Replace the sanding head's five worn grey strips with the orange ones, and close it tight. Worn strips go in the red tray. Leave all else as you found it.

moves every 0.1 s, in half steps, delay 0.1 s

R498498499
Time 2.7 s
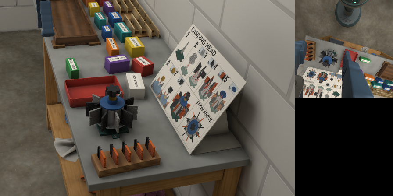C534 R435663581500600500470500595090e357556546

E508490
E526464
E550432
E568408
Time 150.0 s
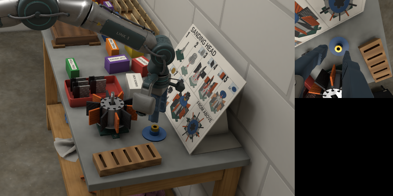C534 R526731563500600500459500409046e437631551

R498552501
R498552501
R497548503
R497540503
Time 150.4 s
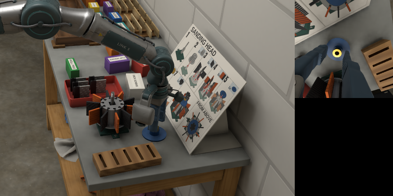C534 R526743563500600500459499409046e438638551

R498528505
R497516503
R499506503
R498500501
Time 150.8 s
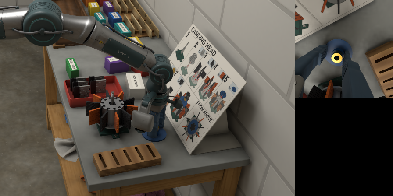C534 R526748563500600500459500409046e439643552

hold
R496498500502500499460
R496498500502500499460
R496498500500500500460
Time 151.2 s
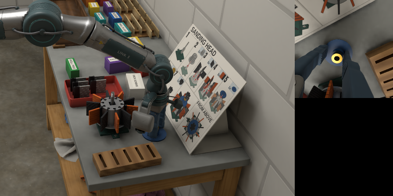C534 R526748563500600500459500409038e439643552

R496498502500500500469
hold
hold
R496482502
R496464500
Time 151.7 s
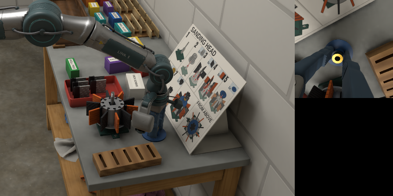C534 R526748563500600500459500409030e439643552

R497444499
R496438500
R496436502
R496436500
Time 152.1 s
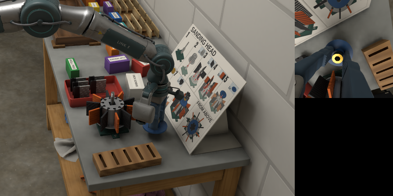C534 R526738563500600501459501409030e438636551

R496438500
R494436501
R482434504500498500500
R464432507500496500500
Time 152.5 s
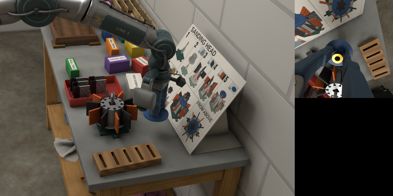C534 R526725563500600501459501409030e436628551

R436436513500492500500
R415442519498490501500
R403448522498488501500
R403450522499488503500
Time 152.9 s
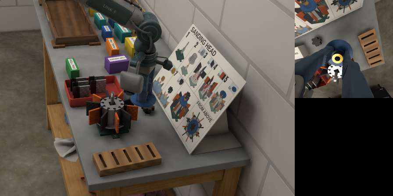C534 R512713566501600500465500406030e428608552

R405454519501488502500
R409460518501488502500
R429490516501492502500
R455520511501496502500
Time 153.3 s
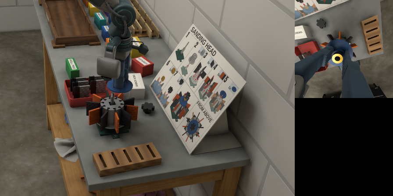C534 R493705570501600500473500404030e414589553

R481534505
R494524502
R496510499
hold
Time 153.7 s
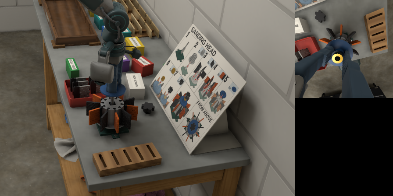C534 R490711571500600500474500404030e414589554

hold
hold
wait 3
R498500501500498500500
R499504502
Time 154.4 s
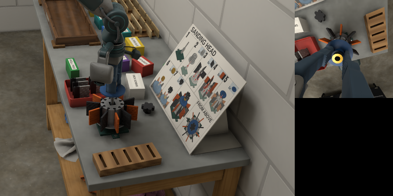C534 R489711571500600500474500404030e414589554

R501508502
R500510500
R498512499
R496510499
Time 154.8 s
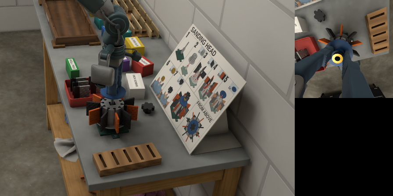C534 R490713571500600500474500403030e415590555

R496504501
R498500501
hold
hold
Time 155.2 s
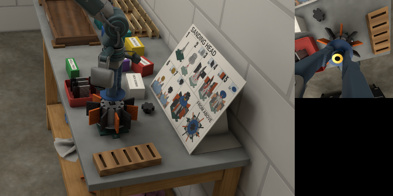C534 R490715571500600500474500403030e415591555

hold
R498502501
R498510501
R498514501
R498512501
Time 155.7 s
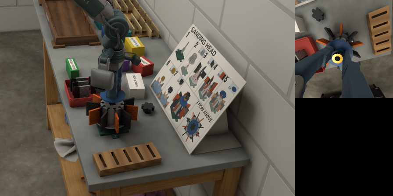C534 R490717571500600500474500403030e416592555

hold
hold
hold
R498508499
R498518501
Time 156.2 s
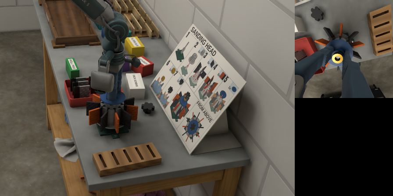C534 R490718571500600500474500403030e417593555

R498522501
R498516501
R498512499
R498510499500500500515
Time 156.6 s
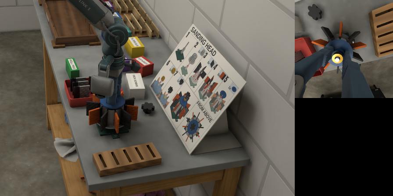C534 R490723571500600500474500403030e419595556

R498506501
R498500501
hold
hold
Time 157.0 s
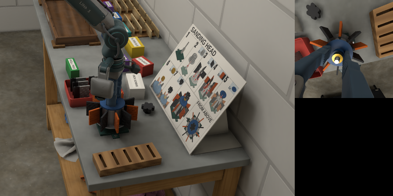C534 R490724571500600500474500403045e419596556

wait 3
R497482497
R497462495
R495440495
R498434500500506500514
